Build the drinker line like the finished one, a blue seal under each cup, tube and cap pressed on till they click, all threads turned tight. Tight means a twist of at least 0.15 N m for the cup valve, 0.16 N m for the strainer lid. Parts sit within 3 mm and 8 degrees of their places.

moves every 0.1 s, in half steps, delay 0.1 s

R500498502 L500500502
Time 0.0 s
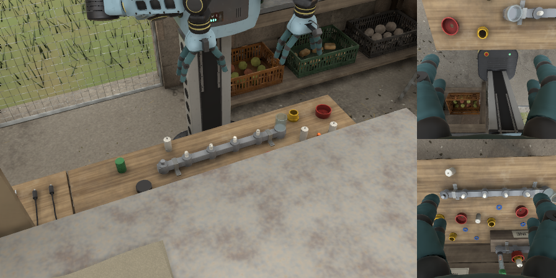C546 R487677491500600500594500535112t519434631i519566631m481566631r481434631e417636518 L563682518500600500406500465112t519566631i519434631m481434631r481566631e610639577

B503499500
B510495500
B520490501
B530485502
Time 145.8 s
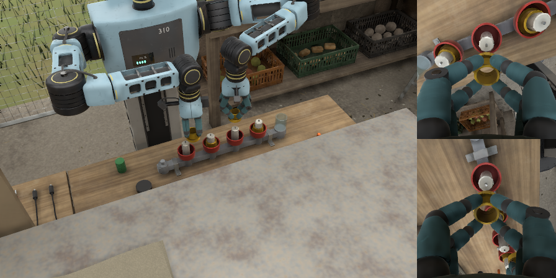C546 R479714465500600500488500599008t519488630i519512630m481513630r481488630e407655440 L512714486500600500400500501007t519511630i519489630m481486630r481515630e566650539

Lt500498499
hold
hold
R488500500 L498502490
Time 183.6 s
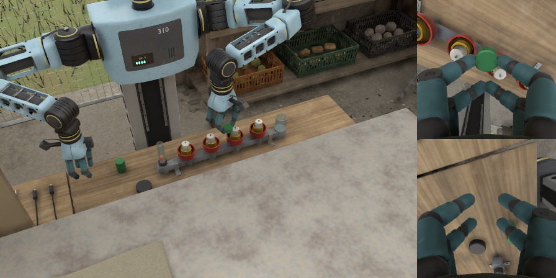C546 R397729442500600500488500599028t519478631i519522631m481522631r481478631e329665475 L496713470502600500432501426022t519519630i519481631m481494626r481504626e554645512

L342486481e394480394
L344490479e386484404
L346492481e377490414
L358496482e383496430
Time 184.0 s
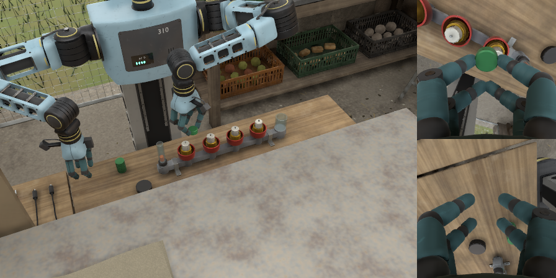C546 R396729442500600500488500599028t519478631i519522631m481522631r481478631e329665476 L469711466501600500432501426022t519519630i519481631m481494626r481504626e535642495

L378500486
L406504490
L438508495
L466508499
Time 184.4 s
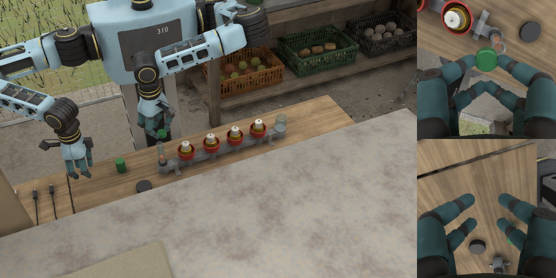C546 R396729442500600500488500599028t519478631i519522631m481522631r481478631e329664475 L449711464501600500432501426022t519519630i519481631m481494626r481504626e519642487

L484506500
hold
hold
hold
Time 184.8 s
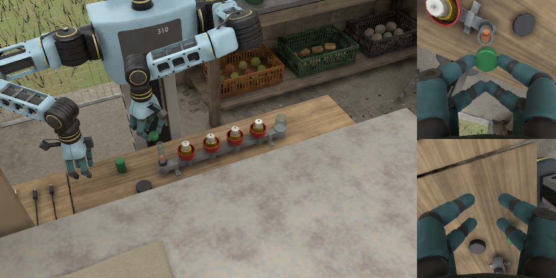C546 R397729442500600500488500599028t519478631i519522631m481522631r481478631e329664475 L446712463500600500432500426022t519519630i519481631m481494626r481504626e517643487

Lt499479492i501533483
L506500500
L512502496
L520504492500500502500
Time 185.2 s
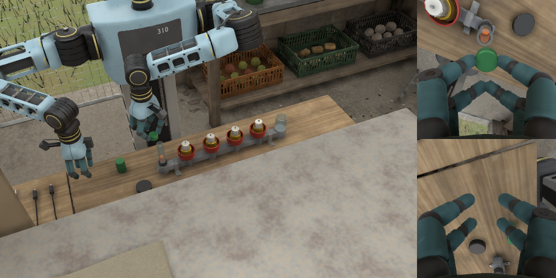C546 R396729442500600500488500599028t519478631i519522631m481522631r481478631e329664475 L447712463500600500432500426022t518519630i519481631m481494626r481504626e518643487

L524508488
L524510490494500506500
L522510498482500514500
L518510504478500518500
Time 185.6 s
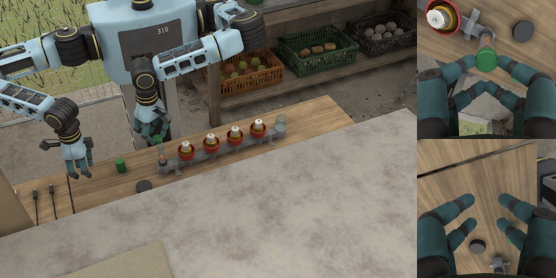C546 R396729441500600500488500599028t519478631i519522631m481522631r481478631e329664475 L450714461497600497432495427022t518519630i519481631m481494626r481504626e523644488

L510508506
L504506504
L498504500
L496502496
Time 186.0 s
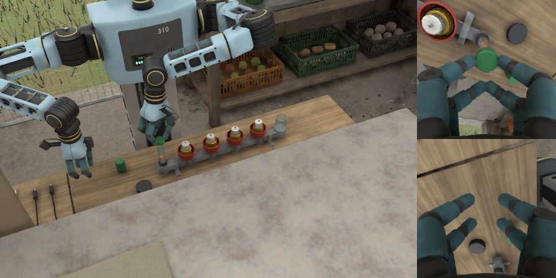C546 R397729442500600500488500599028t519478631i519522631m481522631r481478631e329664476 L451715461491599490433486427022t518519630i519481631m481494626r481504626e527644490

L496502496502500498500
L496502498506500496500
L496502498510500492500
L496502498514500488500
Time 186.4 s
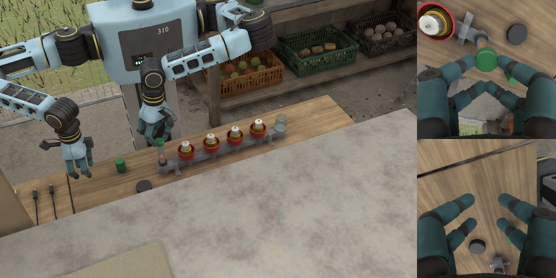C546 R397729442500600500488500599028t519478631i519522631m481522631r481478631e329664475 L451716460493600493433490427022t518519630i519481631m481494626r481504626e525645488

L498502500514500488500
L498502502510500490500
L500504504
L502504504502500498500i499534482
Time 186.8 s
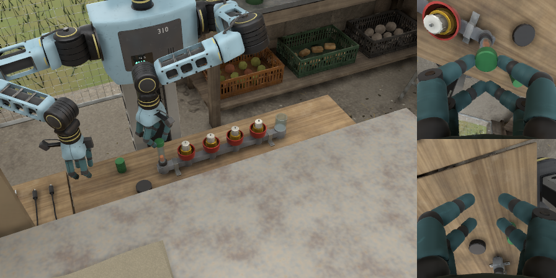C546 R396729442500600500488500599028t519478631i519522631m481522631r481478631e329664476 L450716460500600500433500426022t518519630i519481631m481494626r481504626e521645487

L502502504
hold
hold
Lt500489497i499518493m500509496r500492496
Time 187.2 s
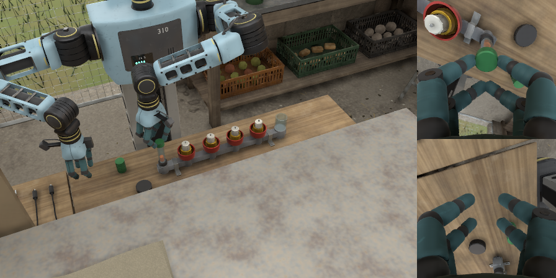C546 R397729442500600500488500599028t519478631i519522631m481522631r481478631e329664476 L451717460500600500433500426022t518519631i519481631m481494626r481504626e521645487

L500498504t500499500i500499500m500499500r500499500
L500496504t500502500i500498500m500498500r500502500
L500494504t500504500i500496500m500496500r500504500
L502490504t500508500i500492500m500489502r500514502
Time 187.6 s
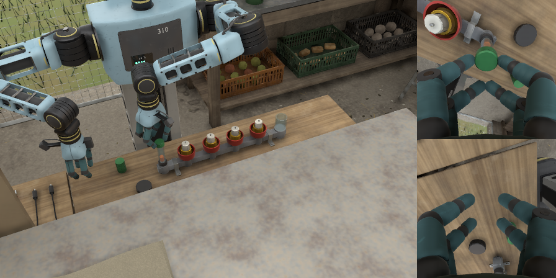C546 R396729442500600500488500599028t519478631i519522631m481522631r481478631e329664476 L450716460500600500433500426028t518522631i519478631m481491627r481507627e521645487

L504484506t500508500m500486503r500517503
L508482510t500504500i500496500m500486504r500516504
L514482516m500490503
L520488522i500501500r500506502
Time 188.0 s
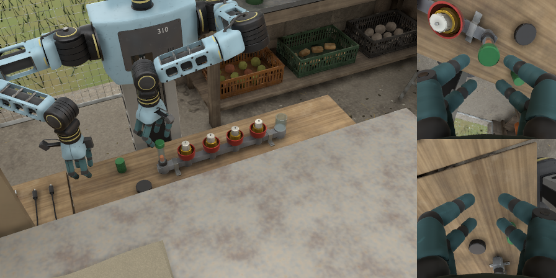C546 R396729442500600500488500599028t519478631i519522631m481522631r481478631e329664475 L451714461500600500433500426041t518529631i519472631m481476630r481524630e522644488

L522494526m500496501
L520500524m500498500r500502500
L514506518r500502500
L508514510m500499500
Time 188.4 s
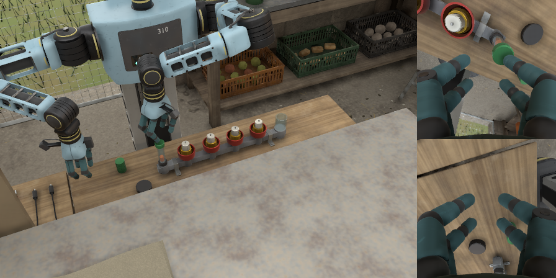C546 R397729442500600500488500599028t519478631i519522631m481522631r481478631e329664476 L455713465500600500433500426040t518528631i519472631m481473631r481527631e526643489

L504520506
L502520504
L502526504
L502528504t501499501
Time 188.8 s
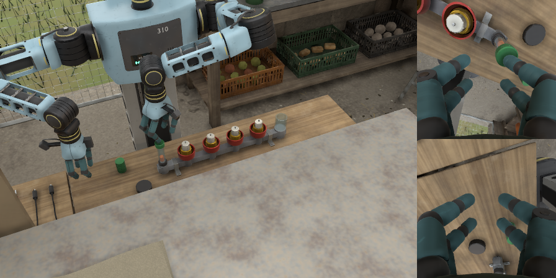C546 R396729442500600500488500599028t519478631i519522631m481522631r481478631e329664475 L455715465499600498433498426039t518528630i519472631m481473631r481527631e526643489

L504528504
hold
hold
L504516504t500501503
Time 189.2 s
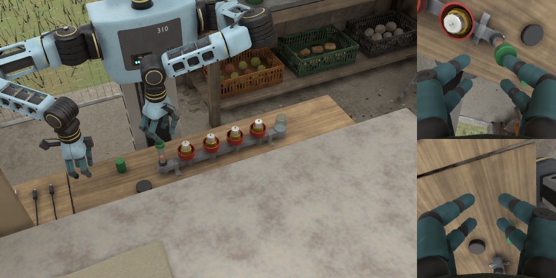C546 R396729442500600500488500599028t519478631i519522631m481522631r481478631e329664475 L455715465498600496432496426038t519527629i519473631m481473631r481527631e527643490

L504506504
L504498504
L504494502
L502494502
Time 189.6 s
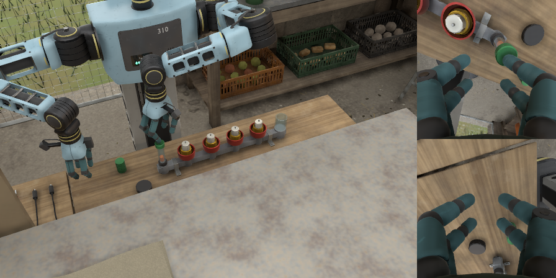C546 R397729442500600500488500599028t519478631i519522631m481522631r481478631e329665475 L455714465499600498433498426039t519528632i519473631m481473631r481527631e527643490

hold
hold
L502498504t500500499
hold
Rt500494500i500505500m500506500r500494500 L502496504
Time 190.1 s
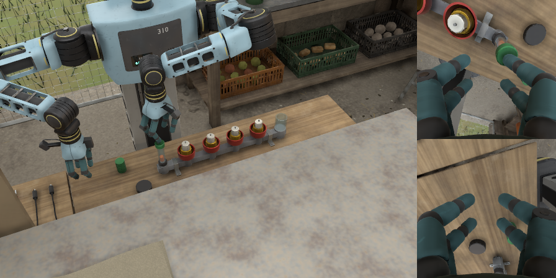C546 R397729442500600500488500599028t519478631i519522631m481522631r481478631e329665476 L455714465500600500433500426039t519528632i519473631m481473631r481527631e526643490

R502496502t500493500i500506500m500507500r500493500 L506482506
R504492502 L518468510
R506482504m500503500 L558464525
R510476504 L601472544e589482562
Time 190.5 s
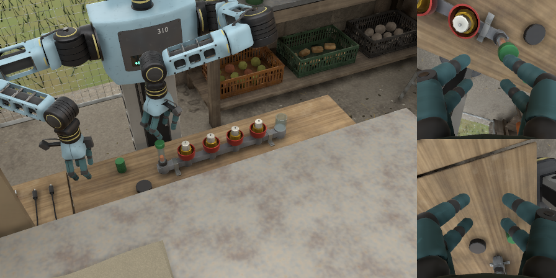C546 R397728442500600500488500599040t519472631i519528631m481528631r481472631e329664475 L458710466500600500433500426039t519528631i519473631m481473631r481527631e530642492

R512470504 L635482560
R514470506 L651494567
R512468506 L655502569
R510470504 L655508567
